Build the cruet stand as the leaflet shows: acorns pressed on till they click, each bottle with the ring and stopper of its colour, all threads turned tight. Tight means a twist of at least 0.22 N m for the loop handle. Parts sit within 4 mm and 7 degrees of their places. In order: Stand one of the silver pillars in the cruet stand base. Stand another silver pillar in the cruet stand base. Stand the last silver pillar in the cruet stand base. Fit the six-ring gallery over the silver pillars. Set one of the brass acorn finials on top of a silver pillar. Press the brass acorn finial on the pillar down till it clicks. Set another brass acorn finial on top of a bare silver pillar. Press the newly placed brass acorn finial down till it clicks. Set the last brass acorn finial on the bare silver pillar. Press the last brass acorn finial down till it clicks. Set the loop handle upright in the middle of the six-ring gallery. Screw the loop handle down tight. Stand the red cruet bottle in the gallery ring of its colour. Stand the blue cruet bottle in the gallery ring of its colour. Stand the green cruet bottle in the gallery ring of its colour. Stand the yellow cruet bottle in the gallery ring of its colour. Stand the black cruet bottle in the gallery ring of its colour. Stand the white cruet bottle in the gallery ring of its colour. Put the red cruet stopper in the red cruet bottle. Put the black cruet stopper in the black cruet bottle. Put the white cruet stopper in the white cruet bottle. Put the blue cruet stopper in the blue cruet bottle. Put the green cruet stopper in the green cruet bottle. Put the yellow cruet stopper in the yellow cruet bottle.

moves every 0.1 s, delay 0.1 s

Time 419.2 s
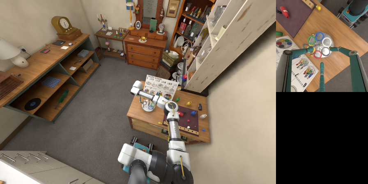C557 R520750390530595498405530504066t500462699i534520700m465520700e562668324

R516499504500487500500
R519499498501487500500
R518499490500487500500t500497501
R516499483500487500500t500495501
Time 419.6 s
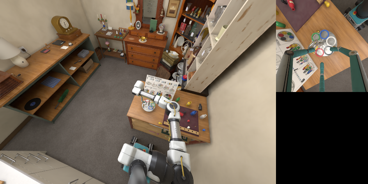C557 R525749391530595503405530492064t500465699i534520700m465520700e569668323

R512499478500487500500t500494501
R507500475500487500500t500494501
R500500475500488500500t500495500
R493499476500488500500
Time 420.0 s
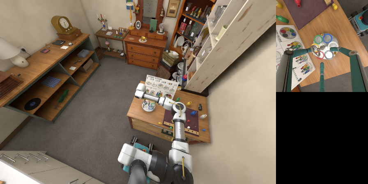C557 R529750385529595507407530478068t500458700i534520700m465520700e579667320

R486499482500488500500e506497498
R482499487500488500500t500502500e499495501
R481499495499488500500t500504500e494497502
R482499502499488500500t500505500e491499503
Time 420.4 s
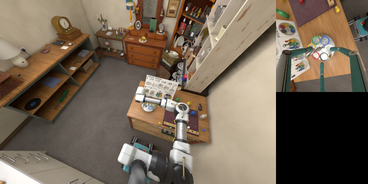C557 R525750380528595512411530465071t500454700i534520700m465520700e579666321

R487499510499487500500t500506499
R493499514500487500500t500506499
R502499515500487500500t500504500
R510499513500487500500t500501500
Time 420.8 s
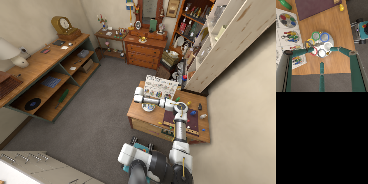C557 R521750383526596515417529452066t500462699i534520700m465520700e578666321

R516499508500487500500
R521499502500487500500t500497500
R522500494500487500500t500495501
R521500488500487500500t500494501
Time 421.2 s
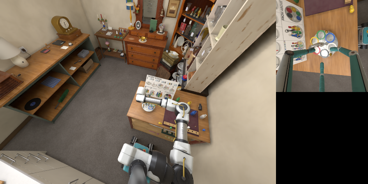C557 R526750386523596518425529441064t500465699i534520700m465520700e585665319

R517499483500487500500t500493501
R512499479500488500500
R505499477500488500500t500498500
R499499477500488500500
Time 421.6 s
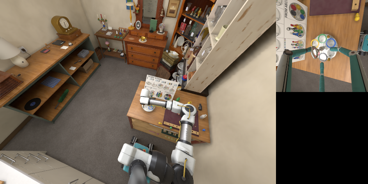C557 R532750380520596522436530429070t500456700i534520700m465520700e593664315

R491499481500488500500
R486499486500488500500t500503500
R483499495500487500500t500505500
R483499502500487500500t500506499e495496503
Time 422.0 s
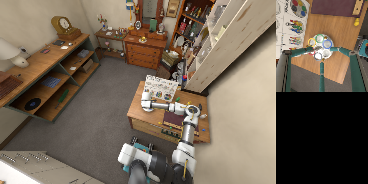C557 R528750375516596525447529421070t500455700i534520700m465520700e595664314

R487499510500487500500t500507499
R492499515500487500500
R501499517500487500500t500501500
R508499516500487500500
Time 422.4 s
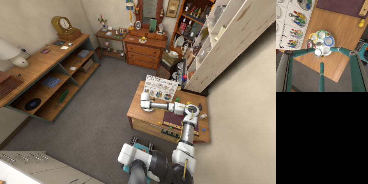C557 R525750379512596527459529414064t500464699i534520700m465520700e594662315

R516499512500487500500t500497501
R521499507500487500500t500495501
R524500501500487500500t500494501
R524500495500487500500t500494501
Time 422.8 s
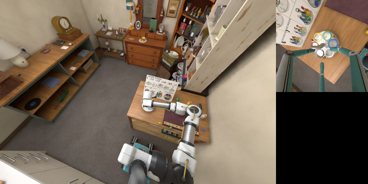C557 R531750382508596528473529408066t500462699i534520700m465520700e600662312

R521499488500488500500t500495500
R517499483500488500500t500497500
R510499480500488500500
R503499479500488500500t500502500
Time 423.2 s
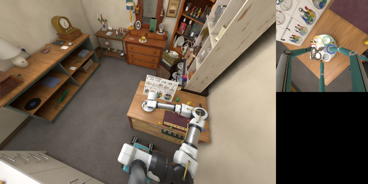C557 R536750379504596529485529406070t500455700i534520700m465520700e608661306

R494499482500488500500t500504500
R488499486500487500500t500506499
R484499494500487500500t500507499
R483499501500487500500t500507499
